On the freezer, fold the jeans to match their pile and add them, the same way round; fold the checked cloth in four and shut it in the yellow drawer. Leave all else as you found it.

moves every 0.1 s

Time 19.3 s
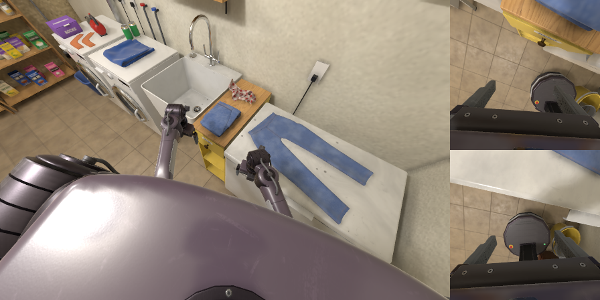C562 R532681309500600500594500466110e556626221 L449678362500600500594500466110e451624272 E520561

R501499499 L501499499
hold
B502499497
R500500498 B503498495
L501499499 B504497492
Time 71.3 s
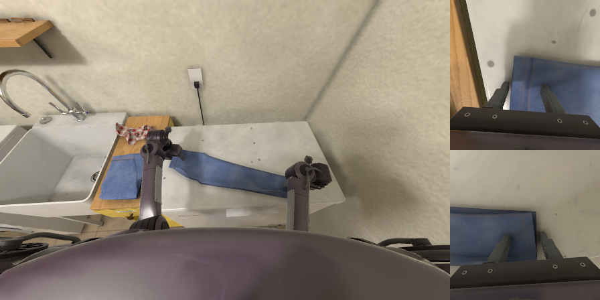C556 R581679315493599515599509487055e547626238 L437679355509599513599492487060e448624259 E500556

R499500499e502499509 L501500499500500499496
R498500500500500501500e501499503 L503500498
R497500500500500502496e499499500 L504500498500500498500
R496500499500500502500 L504500498500500498497
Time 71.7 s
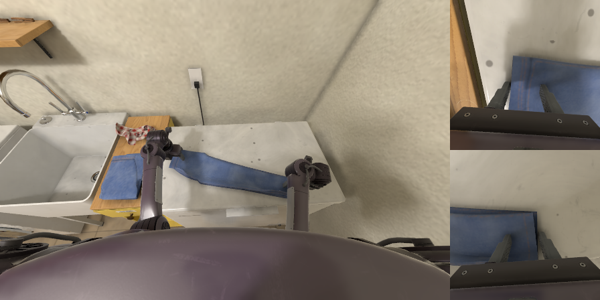C556 R581679316492599515599510487051e548626240 L437679355511599513599491488056e449624259 E500556

R495500499500500502497 L505501499499500498500
R495500500501500503500 L505501499499500497497
R495500500501500504497 L506501499500501497500
R494500500500500505500 L507501498500501496497
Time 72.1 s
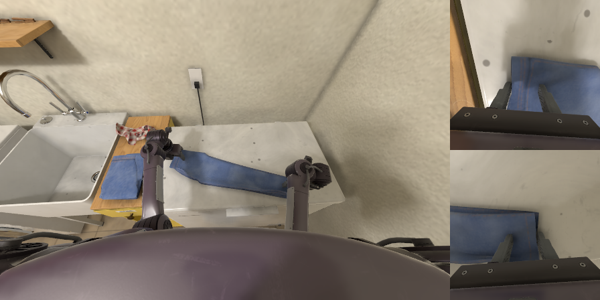C556 R579679316489598516598514487046e547626240 L439679355514598512598488488051e451623260 E500556

R496501500500500505497 L507501498499500495500
R495501500501500506500 L508502499499500494497
R494501500501500507497 L507502499499500492500
R493502501501500508500 L508502499499501491497
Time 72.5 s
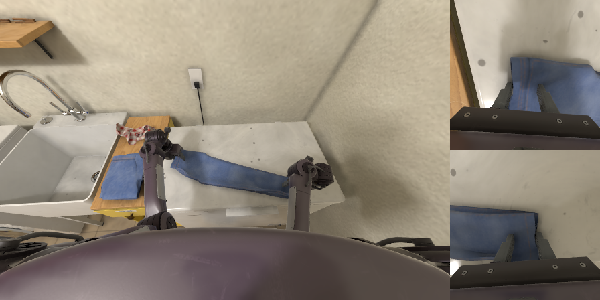C556 R578679316482597516597520487041e547626241 L440678355521597512597481488046e454623262 E500556

R494502501501500506497 L508503499499501493500
R493502501 L509503499499500495497
R494502501500499503497 L508504499499500497500
R493502501 L507503499500500498497
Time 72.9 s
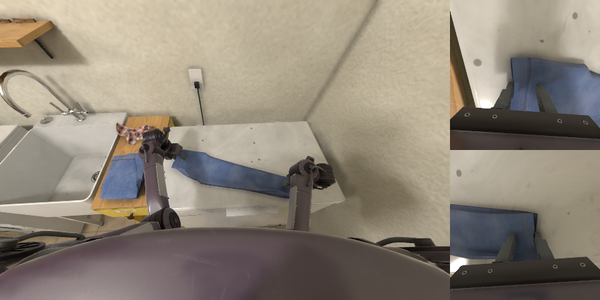C556 R577678317478596517596524488036e547626242 L441678355525596511596476488042e456622264 E500556

R496502501500500502497
L506503499500501498497
R498502501501500501497
L504503499499500498497
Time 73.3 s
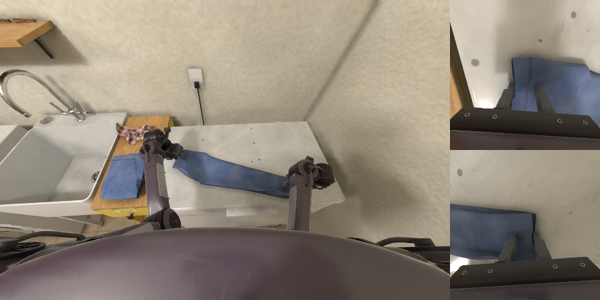C556 R576679317478596516596525487031e547626242 L442678355525596511596476488037e457622264 E500556

R498501501501500501497
L503503499500500499497
R499501501501500501497
L503502500500500498497
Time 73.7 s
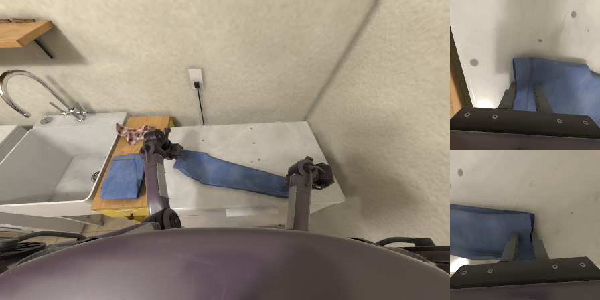C556 R576679317477596517596525487025e546626242 L442678355526596511596476488032e457622264 E500556

R500501500500499501497
L502502500500500499497
R500500501501500501497
L502502500501500499497
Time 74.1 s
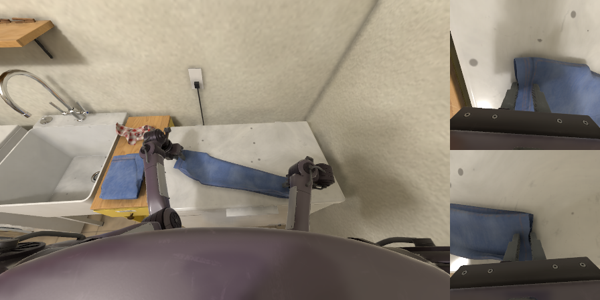C556 R576679316476596517596526488019e547626242 L442678355526596510596475488027e457622264 E500556

R500500500501500500497
L502501500500500499497
R500500500500500500497
L501501499500500500497
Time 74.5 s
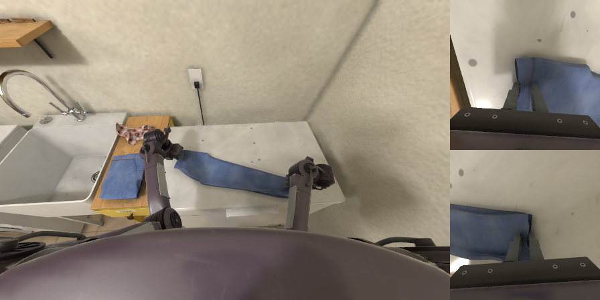C556 R576679316477596517596526488013e546626242 L443679354527596510596474488022e457621264 E500556

R500499500500500500497
L501501499501500500497
R500500499500500500497
L500501499500500499497
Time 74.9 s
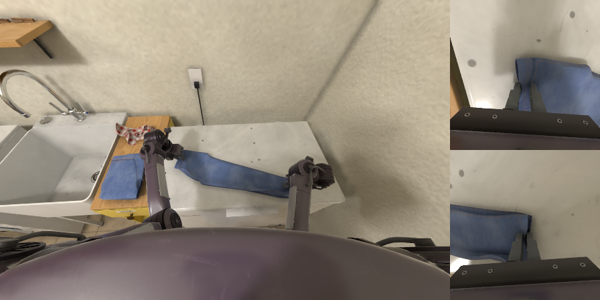C556 R576679316476596517596526488007e546626241 L443679354527596511596475488017e457622263 E500556

L500501499
L500501499500500500497
hold
hold
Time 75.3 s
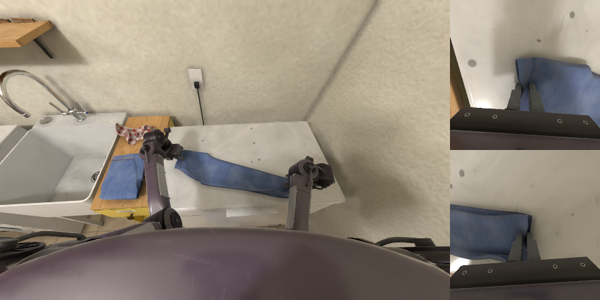C556 R576679317476596517596526488007e546626242 L443679354527596511596474488013e457621263 E500556

L501501499
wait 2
R500499499500500500497 L500499499500500500496
R500497499 L500498499500500500504
Re497500498 L500498499
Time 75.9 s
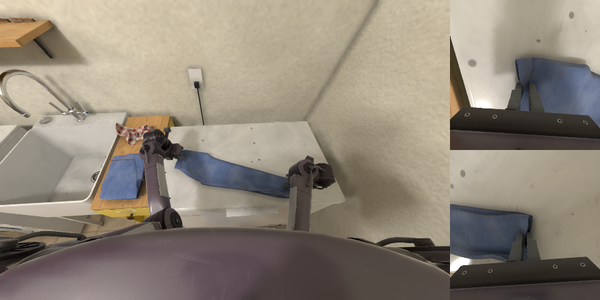C556 R576678316476596517596526488006e547626241 L443678354527596511596474488012e457621263 E500556

R501498499 L500497499
R502496498 L497497499500500500504
R505493498e504500497 L494497500500500500504
R507491498 L492497500500500500504
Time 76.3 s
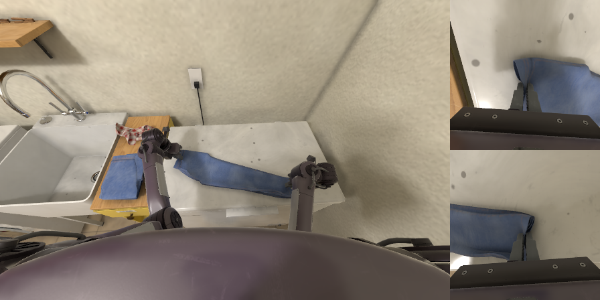C556 R577676316476596517596526488004e547626239 L441677354527596510596474488006e457621264 E500556

R509490497 L490497500
R508489497 L490498501500500500504
R506487498e509501496 L492499501
R502487499 L495499500
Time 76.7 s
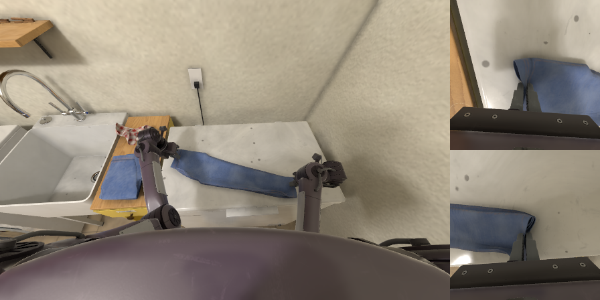C556 R580671315477596516596526488004e552627236 L438677355527596510596474488005e456621265 E500556

R499489499 L497499499
R498493499
hold
hold
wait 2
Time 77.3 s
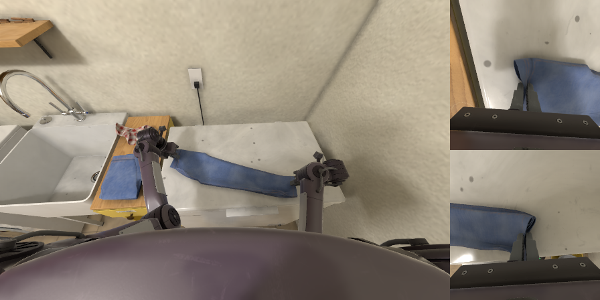C556 R580669315476596517596526488004e554627235 L437677355527596510596474488005e456621265 E500556

R500500499e495498503 L500500499
Re491494505 Le496495501
Re489490507 Le495491501
Re487486508 Le495488501
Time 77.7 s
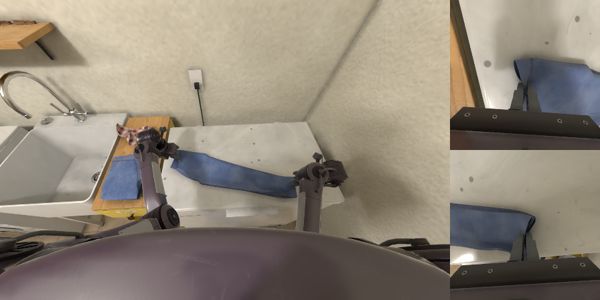C556 R580671315476596517596526488004e551627236 L437679355527596510596474488005e455621265 E500556

Re488486508 Le496488501
R500499499e491489507 L500499499e496490501
Re496495504
hold
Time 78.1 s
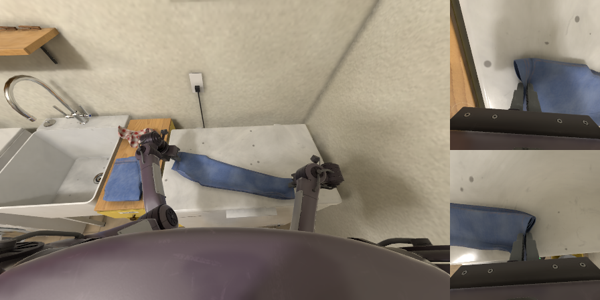C556 R580675315476596517596526488004e547626238 L437683355527596510596474488005e454621265 E500556

hold
hold
hold
R497492500502501498500
